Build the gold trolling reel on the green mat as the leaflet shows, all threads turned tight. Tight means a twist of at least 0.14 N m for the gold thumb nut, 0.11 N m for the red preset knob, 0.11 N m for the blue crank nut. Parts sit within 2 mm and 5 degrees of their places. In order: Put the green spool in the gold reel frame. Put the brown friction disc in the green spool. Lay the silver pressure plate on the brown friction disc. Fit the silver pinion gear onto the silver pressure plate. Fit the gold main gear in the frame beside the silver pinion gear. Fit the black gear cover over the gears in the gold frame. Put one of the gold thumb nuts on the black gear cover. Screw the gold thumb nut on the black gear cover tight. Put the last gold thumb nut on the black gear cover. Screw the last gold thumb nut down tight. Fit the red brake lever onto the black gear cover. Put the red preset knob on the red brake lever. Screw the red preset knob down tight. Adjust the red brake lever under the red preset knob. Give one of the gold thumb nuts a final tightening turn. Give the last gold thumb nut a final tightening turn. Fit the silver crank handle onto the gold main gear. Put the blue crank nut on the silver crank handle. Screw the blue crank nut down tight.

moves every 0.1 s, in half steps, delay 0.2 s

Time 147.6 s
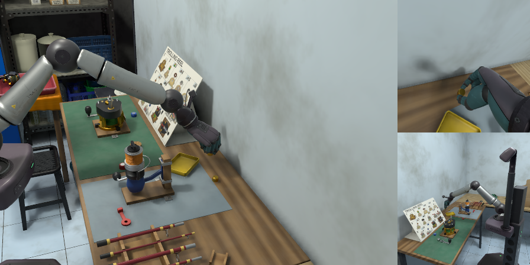C528 R506679558508596525596499471006t515531624i516561625m507545563r490542556l478541551e396590539

R370448579501442503500
R370450581501442503500
R370448579502442501500
R370448581500442500500
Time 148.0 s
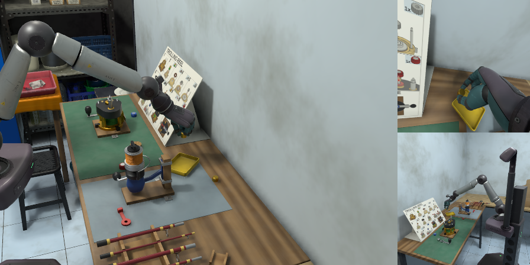C528 R483670572499597526600500506006t515532624i516561625m507545563r490543556l478541551e384577527

R370448581500444500500
R370450581501444503500
R370450581501442503500
R370448581501442503500e460484479
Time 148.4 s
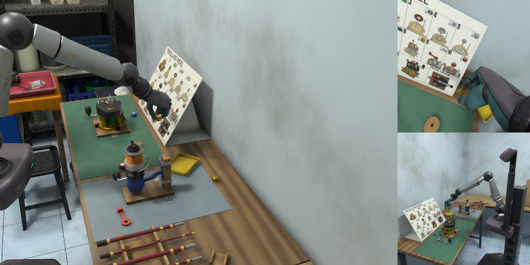C528 R459662587490597524592499540006t515532624i516561625m507545563r490543556l478541551e374571519

R370448581502442501500
R367448582502442501500
R370448581501442503500
R370448581499444502500
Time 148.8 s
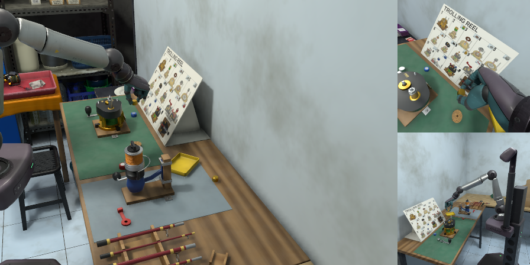C528 R436653602483597519572499570006t515532624i516561625m507545563r490543556l478541551e367568516

R370452581499444502500
R372478579502444501500
R382508574502446501500
R414552553501456503500
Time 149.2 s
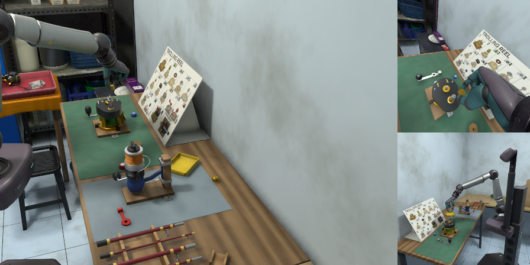C528 R412645616477597511543500590006t515532624i516561625m507545563r490543556l478541551e365568517

R451582531499470502500
R481586509
R493568502
R497538497
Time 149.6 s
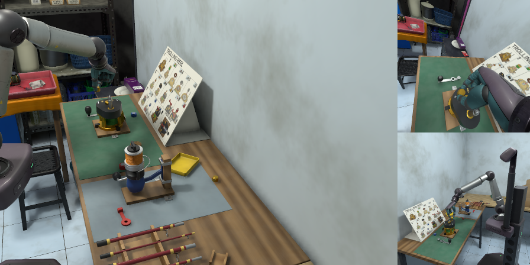C528 R401657624475597506523500597006t515532624i516561625m507545563r490543556l478541551e375572521

hold
R499502497
hold
hold
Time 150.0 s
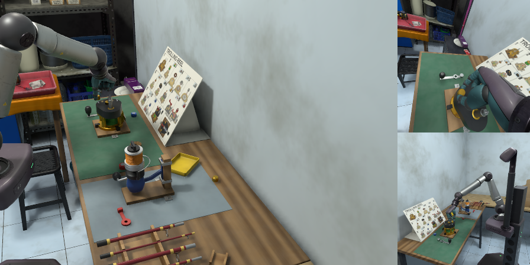C528 R401662624475597506523500597006t515532624i516561625m507545563r490543556l478541551e377573521

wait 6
R499500502501498498500
R499502502
R499506502499500497500
R500510500
R499512497
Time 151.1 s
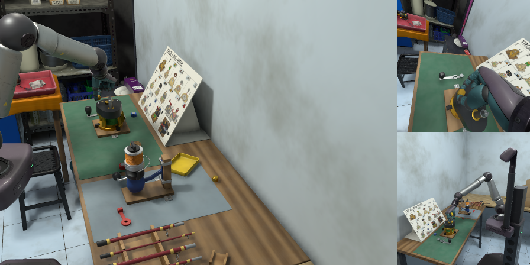C528 R401663624475597506523500597006t515532624i516561625m507545563r490543556l478541551e378573522

R497512497
R497512497
R498510499
R498506499
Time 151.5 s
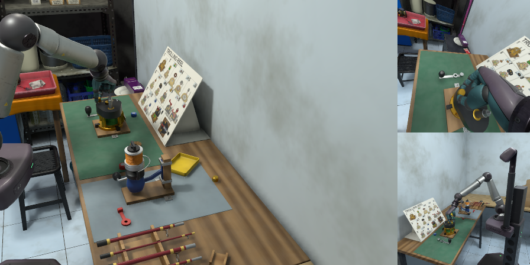C528 R401665624476597505523500597006t515532624i516561625m507545563r490543556l478541551e378574523

hold
R499498497
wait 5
Rt501508498i501493498
Rt500502500i500498500
Rt500498500i500501500
Rt500496500i500503500
Rt500493500i500507500m500500501r500499501l500500501
Rt500493500i500508500m500500504r500498504
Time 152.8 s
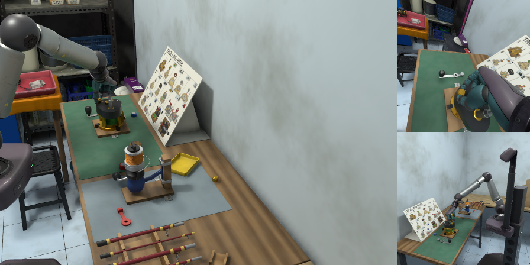C528 R401666624476597505523500597009t515530624i516562626m507545563r490543556l478541551e379574523

Rt500496500i500505500m500500506l501498505
Rt500499500m500500506r500498506l500499503
R496498499499500496500i499500500m499500506r500500504l501497504
R494498498497500482500m499499505r500500503l501498503
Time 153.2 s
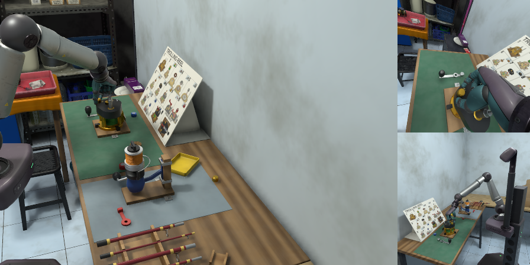C528 R401666624476597505523500597019t515523624i516570625m507544568r490541559l478540554e379574523

R492498498494500471500r500500502
R490498497493500462500m500500502r500500502
R492498498492500464500r500500502l500501501
R494498498r500500502
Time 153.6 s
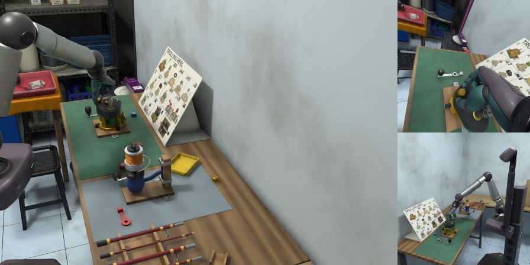C528 R401666624487599503523500597018t515524624i515570626m506543573r490541563l479538558e372571525

Rl500501501
Rl500500501
R499498497501500498500l500500501
R499498497
